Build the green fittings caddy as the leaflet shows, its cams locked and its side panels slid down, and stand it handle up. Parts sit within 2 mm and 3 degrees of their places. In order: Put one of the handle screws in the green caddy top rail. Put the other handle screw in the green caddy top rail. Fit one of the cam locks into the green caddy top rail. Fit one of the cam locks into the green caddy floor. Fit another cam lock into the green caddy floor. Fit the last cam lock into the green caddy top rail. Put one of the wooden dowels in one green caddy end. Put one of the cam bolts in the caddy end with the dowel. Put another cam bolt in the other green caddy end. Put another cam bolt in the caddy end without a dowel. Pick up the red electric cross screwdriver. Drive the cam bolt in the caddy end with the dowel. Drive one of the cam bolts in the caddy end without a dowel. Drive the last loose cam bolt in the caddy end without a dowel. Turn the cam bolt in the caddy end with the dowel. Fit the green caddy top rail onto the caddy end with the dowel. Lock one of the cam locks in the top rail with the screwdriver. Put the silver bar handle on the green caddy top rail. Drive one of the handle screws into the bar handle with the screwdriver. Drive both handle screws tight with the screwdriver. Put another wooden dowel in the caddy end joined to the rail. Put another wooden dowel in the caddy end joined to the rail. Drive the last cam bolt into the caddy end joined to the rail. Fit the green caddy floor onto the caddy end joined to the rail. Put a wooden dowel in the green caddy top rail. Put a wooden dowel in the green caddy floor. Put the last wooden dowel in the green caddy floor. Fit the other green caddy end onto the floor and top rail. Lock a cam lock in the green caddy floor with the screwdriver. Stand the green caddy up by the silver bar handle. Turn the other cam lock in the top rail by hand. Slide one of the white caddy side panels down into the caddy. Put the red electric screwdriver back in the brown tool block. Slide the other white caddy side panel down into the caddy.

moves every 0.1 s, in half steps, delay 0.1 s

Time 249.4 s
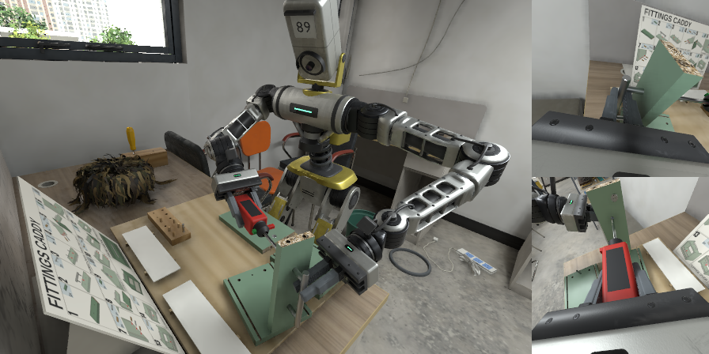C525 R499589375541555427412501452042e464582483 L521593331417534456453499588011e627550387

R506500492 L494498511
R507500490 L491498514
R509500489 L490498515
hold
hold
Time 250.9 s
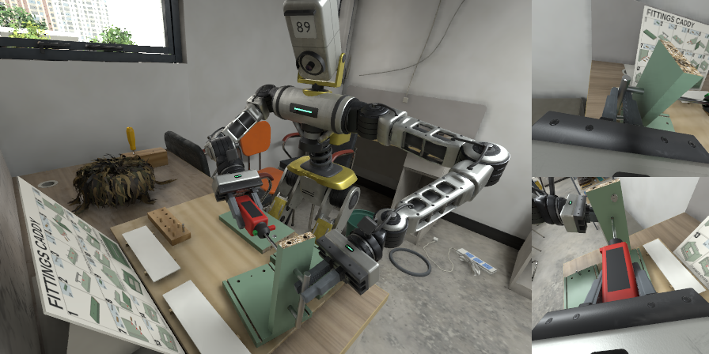C525 R500589374541555427412500452042e464581482 L522593331418535454451500587011e627550387

hold
hold
hold
hold
hold
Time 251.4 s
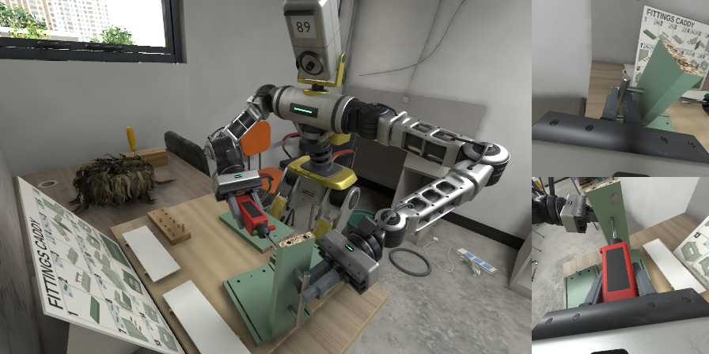C525 R500589374541555427412500452042e465581482 L522593331418535454451500587011e627550387

hold
R506500492
hold
hold
R507498493
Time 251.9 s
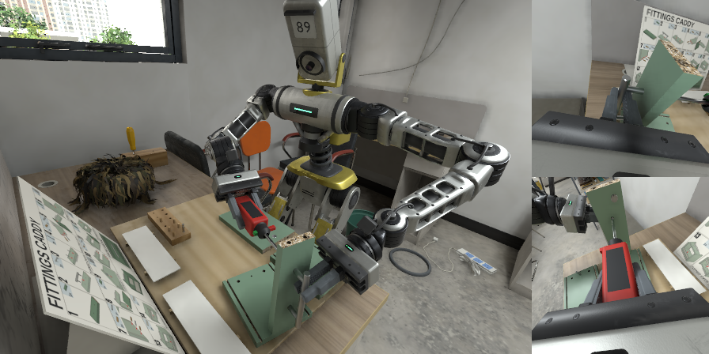C525 R500589374541555427413501452042e465581482 L522593331418535454451500587011e627550387

hold
hold
R507500490
hold
R507500493
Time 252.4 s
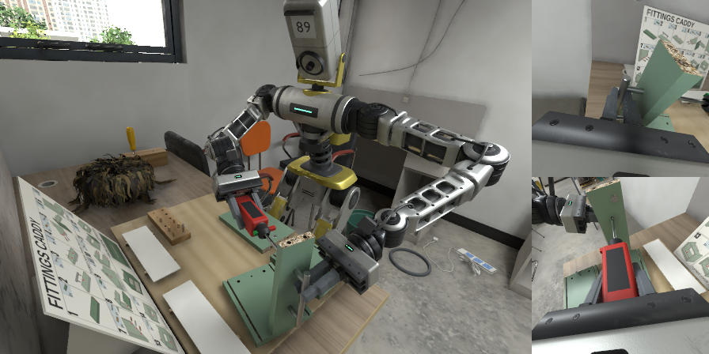C525 R500589374541555427413501452042e465581482 L522593331418535454451500587011e627550387

hold
hold
hold
hold
hold
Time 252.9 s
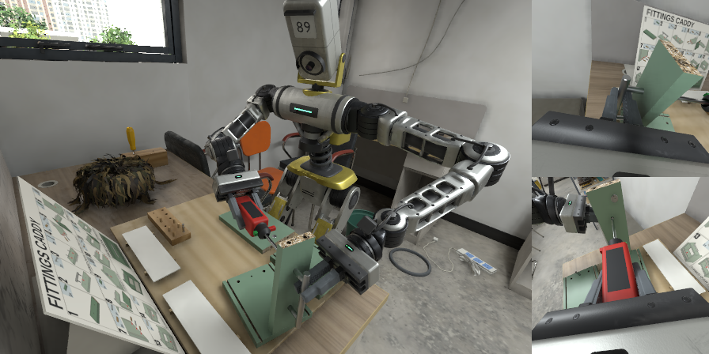C525 R500589374540555427412500452042e465581482 L522593331418535454451500587011e627550387

hold
R507500493
hold
hold
hold
